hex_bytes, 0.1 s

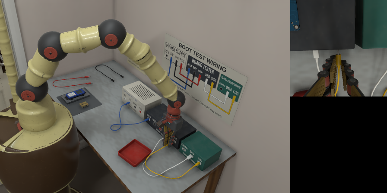R 197 1011 987, 0 100 0, 64 0 -77, 10. Base. Camera 1065, 5 59 80, 100 -8 0

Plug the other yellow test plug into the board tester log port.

831803801800800800FFF800800800
